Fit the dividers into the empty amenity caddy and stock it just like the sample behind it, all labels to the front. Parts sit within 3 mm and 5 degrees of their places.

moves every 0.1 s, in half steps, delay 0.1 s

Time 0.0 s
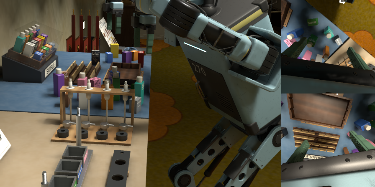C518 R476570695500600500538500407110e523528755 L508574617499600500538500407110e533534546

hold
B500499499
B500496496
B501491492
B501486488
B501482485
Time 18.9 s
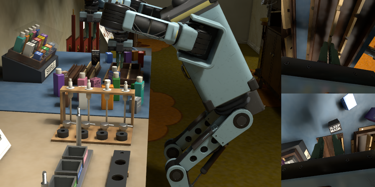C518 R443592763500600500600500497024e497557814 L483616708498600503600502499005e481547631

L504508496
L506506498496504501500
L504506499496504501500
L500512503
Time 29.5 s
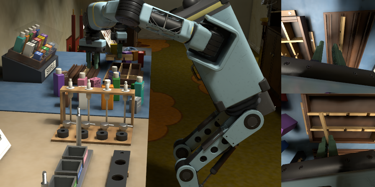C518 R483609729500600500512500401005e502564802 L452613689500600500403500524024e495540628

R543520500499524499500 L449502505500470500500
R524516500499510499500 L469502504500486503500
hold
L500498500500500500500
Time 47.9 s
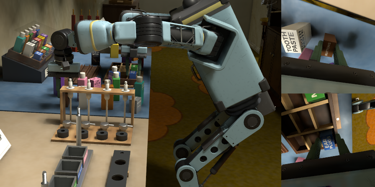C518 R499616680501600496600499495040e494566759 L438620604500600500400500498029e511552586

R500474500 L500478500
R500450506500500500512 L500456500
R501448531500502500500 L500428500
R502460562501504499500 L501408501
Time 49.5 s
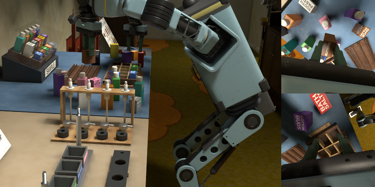C518 R500603748500600498592499461052e513564820 L458585632500600500443500582029e519536586

R501498603503518500500 L544500562500572500500
R502502605501518499500 L546500564501572499500
R502506605501518499500 L544502562500572497500e489494515
R501510603503516500500 L544502562499570499500e487490519
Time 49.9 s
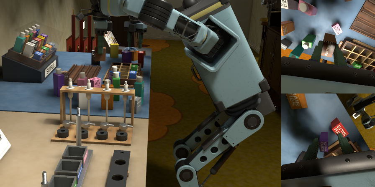C518 R500603771500600498586499449052e532565837 L468585646500600500495500600029e517536587

R501518601503514500500 L544502562500570500500e486492520
R501524595503512500500 L546502561501572499500e484496522
R501524579500508500500 L546506561501572499500e482498524
R499518559500504500500 L543512561501572499500e477500531
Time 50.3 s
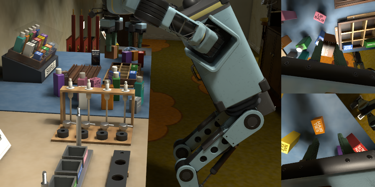C518 R500607791500600500581500441052e551567846 L476585658500600500542501591029e514535592

R498510531 L542520559501572499500
R499504508 L542526556501570499500
L541530555500570500500
L542532556500572500500
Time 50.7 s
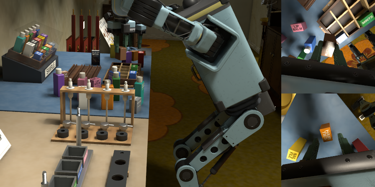C518 R500609799500600500579500439052e558567848 L486589672500600500583500555029e508536599

L546534564501570499500e470508551
L550536568501562499500
R500500500 L545532559500542500500
L535526549500520500500
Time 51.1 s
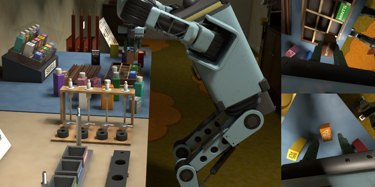C518 R500609799500600500579500439052e558567848 L497598688500600500600500502029e501538610

L518514527501506499500
L507504507501502499500
hold
hold
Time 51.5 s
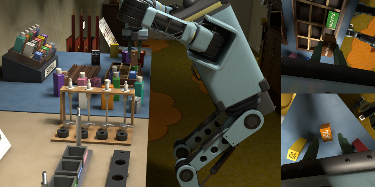C518 R500609799500600500579500439052e558567848 L500600693500600500600500496029e498539616

L499524501499498501500
L500550503
L500564503
L500566500e490526506
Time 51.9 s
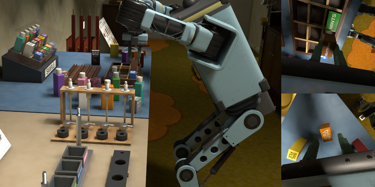C518 R500609799500600500579500439052e558567848 L500606693500600499600500497029e497542617

L500552500
L500536500501500501511
L500518500
hold
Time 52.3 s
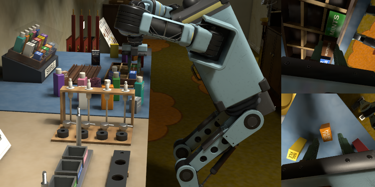C518 R500609799500600500579500439052e558567848 L500618693499600500600501497035e495547619

hold
L500494500
L500472500
L499450496500500500512
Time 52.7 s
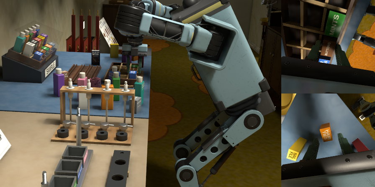C518 R500609799500600500579500439052e558567848 L500617693499600500600501497040e495547619

L500444470500502500500
L501450441
L501464416500506500500
L500474404499510499500e548498404
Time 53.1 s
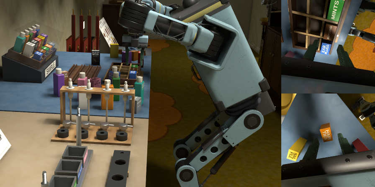C518 R500609799500600500579500439052e558567848 L500605684499600500600501495052e499542611

L501480398499510499500e558504403
L501480398500512500500e566516402
L502482397499512499500e571520408
L501482398499512499500e576520417
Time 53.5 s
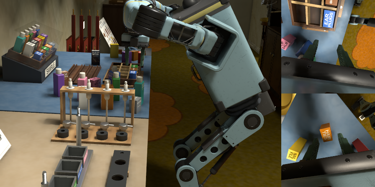C518 R500609799500600500579500439052e558568848 L501601662499600500599501486052e512544589

L501480398500512500500
L501480398500510500500
L501480398499510499500
L501482398497512500500
